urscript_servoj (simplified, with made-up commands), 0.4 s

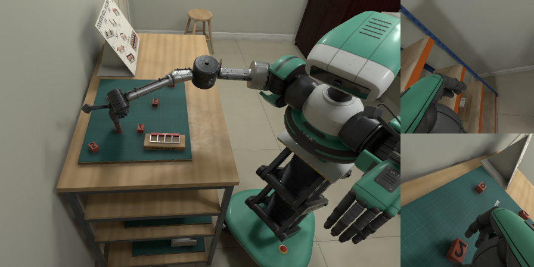R joints 106 40 -108 39 68 -95 105, 612 -530 53, -1 0 -100, -29 -96 0, 28, tips 15 17 125, 15 76 126, 6 44 75, -10 40 66, -22 39 59. L joints 143 69 -86 116 96 -97 48, 426 249 331, 0 0 -100, -100 0 0, 96, tips 15 12 123, 21 -106 124, 4 -106 125, -13 -107 122, -28 -104 102. Torso joints 202. Base. Camera 869 266 816, -47 -53 -71, -80 60 8
right: servoj([1.8482, 0.6958, -1.8786, 0.6882, 1.1821, -1.6544, 1.8312])
right: rq_move(181)
right: set_thumb([0.015, 0.017, 0.125])
right: set_index([0.015, 0.076, 0.126])
right: set_middle([0.006, 0.044, 0.075])
right: set_ring([-0.010, 0.040, 0.066])
right: set_little([-0.022, 0.039, 0.059])
left: servoj([2.4948, 1.2097, -1.5063, 2.0332, 1.6745, -1.6974, 0.8315])
left: rq_move(0)
left: set_thumb([0.015, 0.012, 0.123])
left: set_index([0.021, -0.106, 0.124])
left: set_middle([0.004, -0.106, 0.125])
left: set_ring([-0.013, -0.107, 0.122])
left: set_little([-0.028, -0.104, 0.102])
set_torso([0.202])
set_base([0.000, 0.000, 0.0000])

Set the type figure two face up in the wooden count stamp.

right: servoj([1.8216, 0.6923, -1.8722, 0.6805, 1.1793, -1.6350, 1.8414])
right: rq_move(213)
right: set_thumb([0.015, 0.025, 0.125])
right: set_index([0.015, 0.068, 0.126])
right: set_middle([0.007, 0.044, 0.074])
right: set_little([-0.021, 0.040, 0.059])
set_base([0.000, 0.000, 0.0001])
